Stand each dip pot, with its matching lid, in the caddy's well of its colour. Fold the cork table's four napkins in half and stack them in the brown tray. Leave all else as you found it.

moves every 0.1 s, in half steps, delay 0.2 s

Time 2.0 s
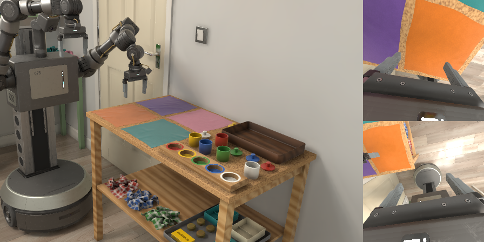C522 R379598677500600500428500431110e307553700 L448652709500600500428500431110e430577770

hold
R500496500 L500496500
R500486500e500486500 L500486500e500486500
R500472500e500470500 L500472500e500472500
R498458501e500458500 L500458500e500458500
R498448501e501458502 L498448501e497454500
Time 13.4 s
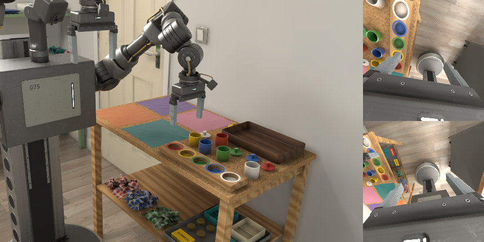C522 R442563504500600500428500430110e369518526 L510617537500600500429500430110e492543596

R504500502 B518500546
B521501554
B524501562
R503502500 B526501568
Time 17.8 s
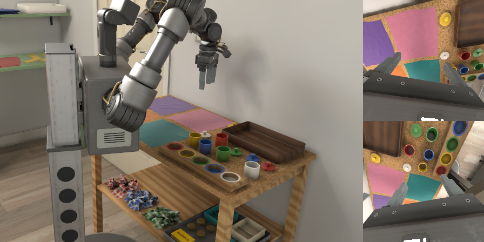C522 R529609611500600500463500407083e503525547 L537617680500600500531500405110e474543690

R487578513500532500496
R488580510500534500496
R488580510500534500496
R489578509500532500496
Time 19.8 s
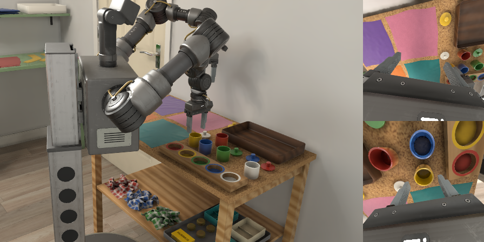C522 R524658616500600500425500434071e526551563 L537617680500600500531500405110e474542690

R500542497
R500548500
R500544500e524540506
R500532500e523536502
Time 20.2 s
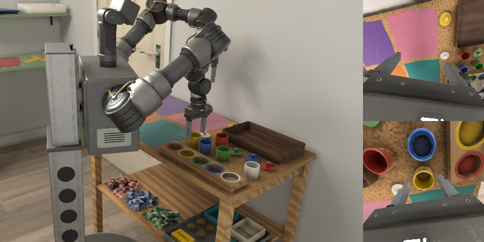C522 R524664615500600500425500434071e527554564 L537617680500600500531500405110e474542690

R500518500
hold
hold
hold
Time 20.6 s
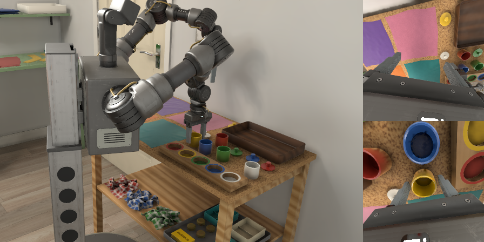C522 R524670616500600500425500434071e531561566 L537617680500600500531500405110e474543690

R499500498500500500496
hold
R500500500500500500496
R500500500500500500496
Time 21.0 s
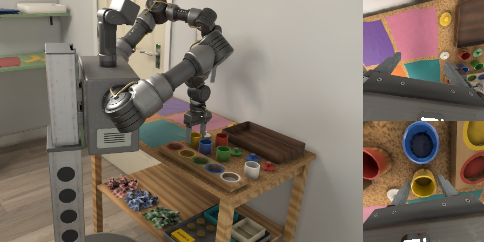C522 R524670615500600500425500434067e531561566 L537617680500600500531500405110e474543690

hold
R500500500500500500496
hold
R500500500500500500496
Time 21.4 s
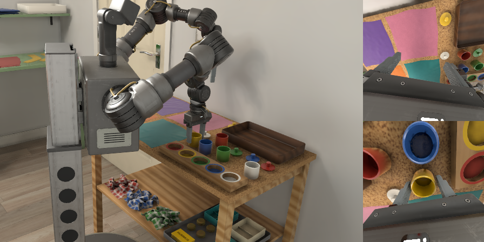C522 R524670615500600500425500434059e531561566 L537617680500600500531500405110e474543690

hold
R500500500500500500496
hold
R500498500500500500496
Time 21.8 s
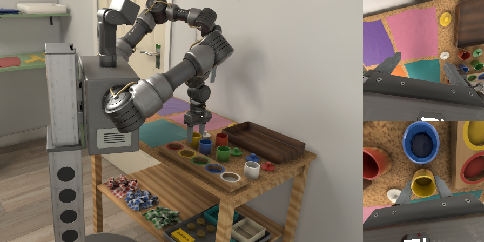C522 R524670616500600500425500434054e531561566 L537617680500600500531500405110e474543690

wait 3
R502486499
R502470499
R499452498
R496438495
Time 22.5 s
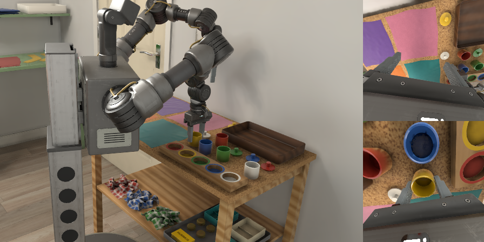C522 R524668616500600500425500434054e531561566 L537617680500600500531500405110e474543690

R495436478
R488444458
R482464432
R478484414501500502500
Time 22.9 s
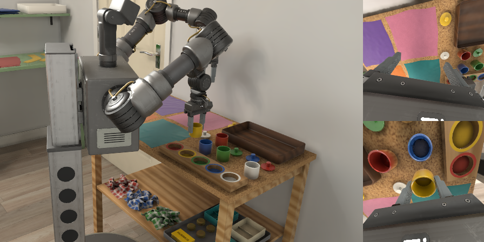C522 R523657613500600500425500434054e528553561 L537617680500600500531500405110e474543690

R476498405e515478430
R476502405e510480434
R476502408
R479506416
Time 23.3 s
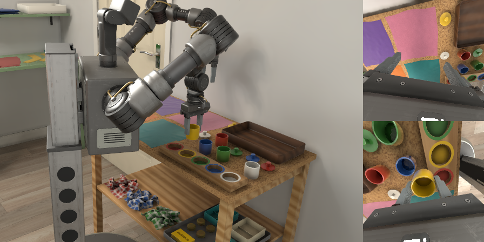C522 R519653596500600501425501434054e531547547 L537617680500600500531500405110e474543690

R486520439
R492536465
R495538488
R497528497
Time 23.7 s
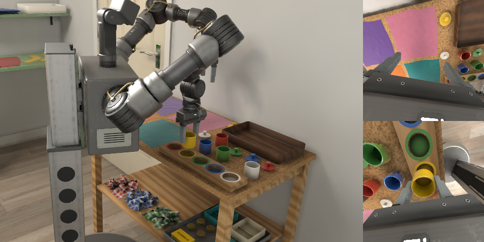C522 R515656581500600501425500434054e533545536 L537617680500600500531500405110e474543690

R500514500
hold
hold
hold
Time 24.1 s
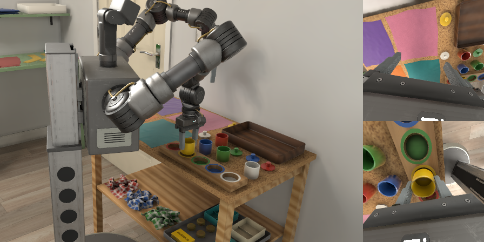C522 R515661580500600500425500434054e536550538 L537617680500600500531500405110e474543690

hold
R498504501
R497510503499500498500
R497514500
R500514500
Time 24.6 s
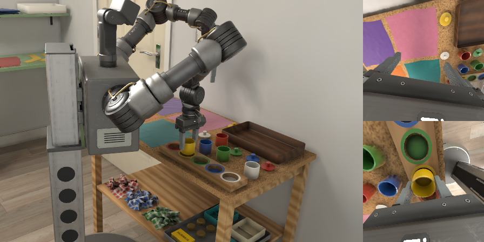C522 R514662580500600501425500434054e536550538 L537617680500600500531500405110e474543690

R500516500
R500516500
R499514498e501508510
R500512500e501506507
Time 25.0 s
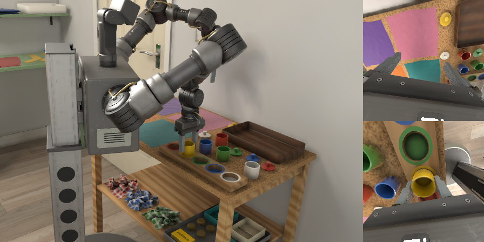C522 R514665580500600500425500434054e537553541 L537617680500600500531500405110e474543690

Re501504504
hold
R500502500
hold
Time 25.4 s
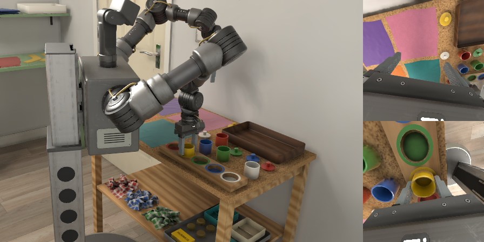C522 R514667580500600500425500434054e538554542 L537617680500600500531500405110e474543690

hold
R500504500500500500515
hold
hold
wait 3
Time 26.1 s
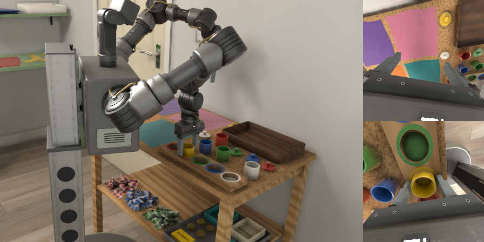C522 R514668580500600500425500434069e538554543 L537617680500600500531500405110e474543690

hold
hold
R500482500
R500464500
R505442506
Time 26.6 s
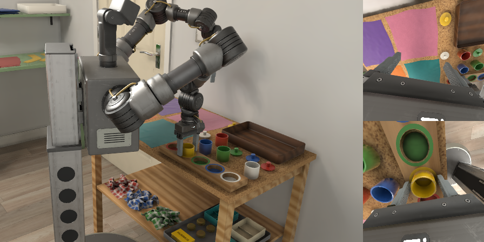C522 R514667580500600500425500434069e538554543 L537617680500600500531500405110e474543690

R516436516e474454469
R540454539e484474490
R564478564e497502515
R577496577e504518536
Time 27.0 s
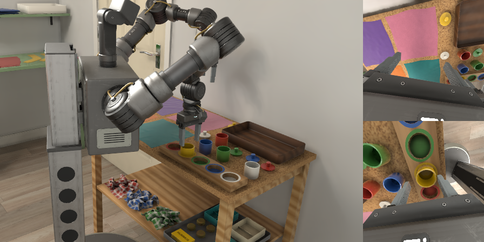C522 R516656582500600500425500434069e534547538 L537617680500600500531500405110e474543690

R578500578e503522544
R577502577500500500500e501524551
R577502577e498526557
R577500577e495528559
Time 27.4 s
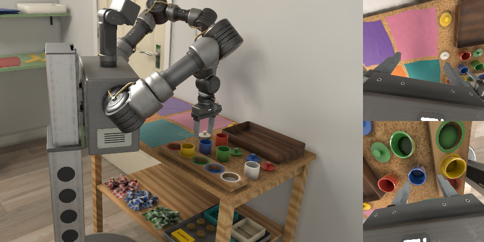C522 R532655597500600499425499434069e534549543 L537618680500600500531500405110e474543690

R575502575e491532562
R565516563e496538558
R549534550e507550549
R529552528e520558530
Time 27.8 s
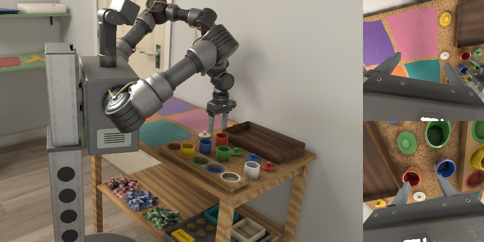C522 R547655613499600499425499434069e533555555 L537618680500600500531500405110e474543690

R510564509
R501558502
R500542500e514534504
R500522500e512522498
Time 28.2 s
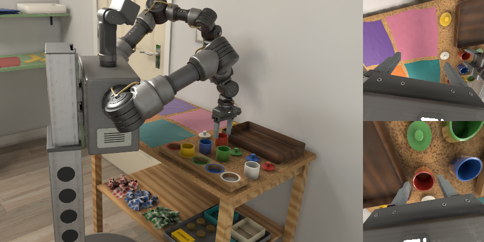C522 R553666618499600499425499434069e536566563 L537618680500600500531500405110e474542690

hold
hold
hold
hold
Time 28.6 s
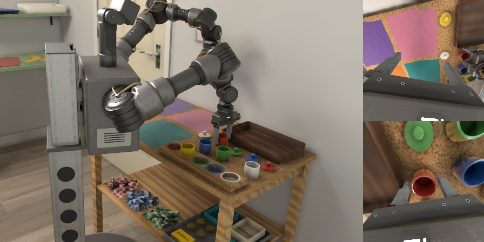C522 R553670618500600500425500434069e538570563 L537617680500600500531500405110e474542690

R500500500500500500496
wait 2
R499500498500500500496
hold
R500498500500500500496
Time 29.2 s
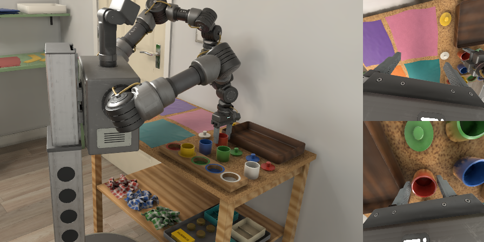C522 R553670618500600500425500434061e538570563 L537617680500600500531500405110e474542690

hold
R500500500500500500496
hold
R500500500500500500496
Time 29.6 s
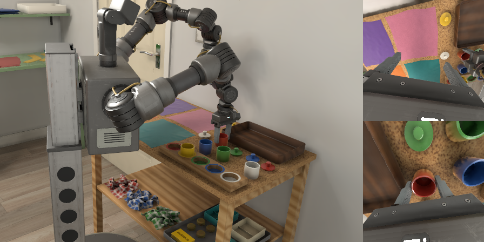C522 R553670618500600500425500434055e538570563 L537617680500600500531500405110e474542690

hold
R500500500500500500496
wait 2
R500486500
R500470500
R500448500
R496434498
R482426491
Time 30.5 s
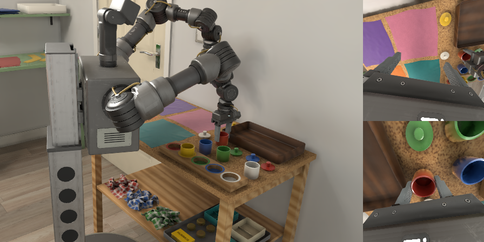C522 R553667618500600500425500434055e537568563 L537618680500600500531500405110e474542690

R463430484
R440454472
R421482461
R412498456
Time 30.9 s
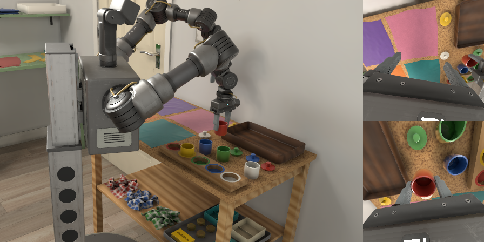C522 R549653616500600500425500434055e534559559 L537617680500600500531500405110e474542690

R409500456
R407500457
R407500457e495482481
R409500456e491480486
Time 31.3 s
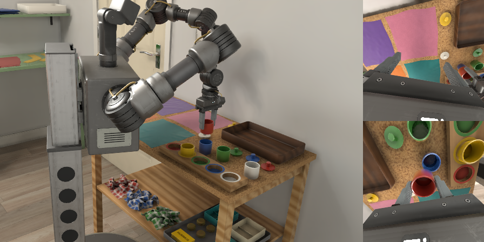C522 R532651608500600500425500434055e534553551 L537617680500600500531500405110e474542690

R409500456e489482493
R411506459e490488503
R421514464e490496513
R447532477e501514523
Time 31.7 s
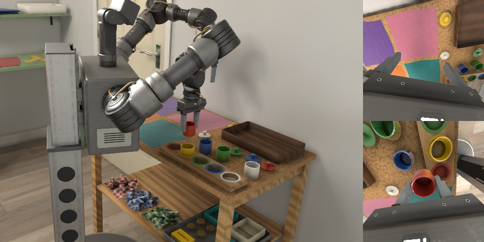C522 R513651599500600500425500434055e532550548 L537617680500600500531500405110e474543690

R474548488e510530528
R492546496e513532525
R499532498501500502505e508524516
R500514500
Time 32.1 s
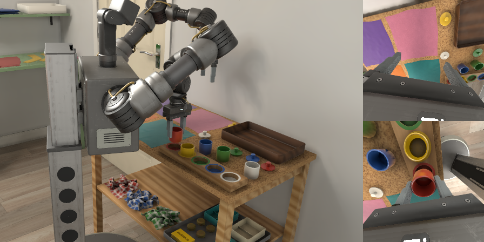C522 R502657594500600500425500434055e532552553 L537617680500600500531500405110e474543690

hold
hold
R500500500
hold
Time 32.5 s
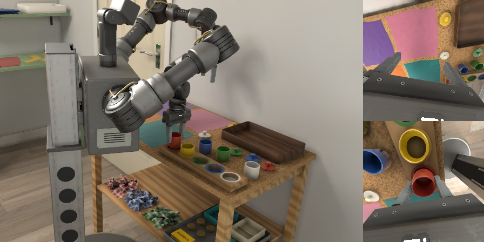C522 R502661594499600501425500434055e534555555 L537617680500600500531500405110e474543690

hold
hold
R500506500499500498500
R503514500
R503518500
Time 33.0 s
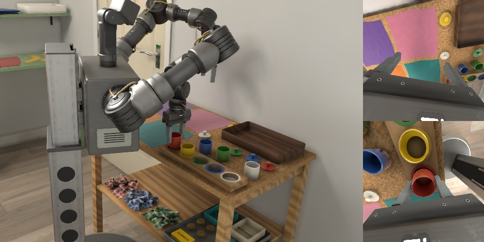C522 R502661594499600501425500434055e534555555 L537617680500600500531500405110e474543690

R500518500
R499516498
R499516498
R500510500
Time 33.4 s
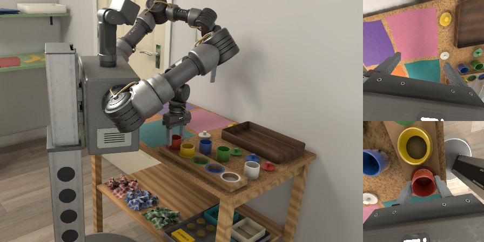C522 R502665594500600500425500434055e534558557 L537617680500600500531500405110e474543690

hold
hold
R500502500500500500515
hold
hold
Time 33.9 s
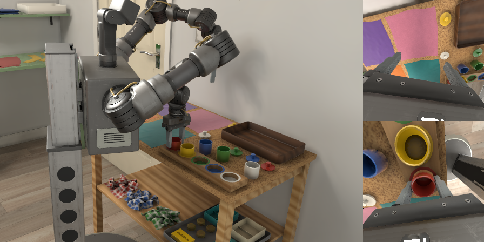C522 R502667594500600500425500434055e535559558 L537617680500600500531500405110e474543690

hold
hold
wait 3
R500486500
R500470500
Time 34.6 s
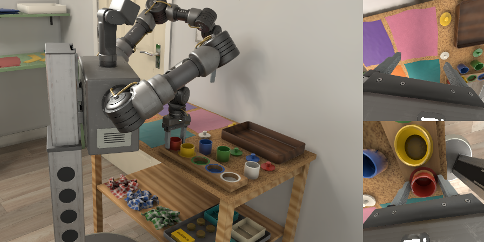C522 R502667594500600500425500434070e535560558 L537617680500600500531500405110e474543690

R503452500
R511444501
R539456506
R569474511e508488460
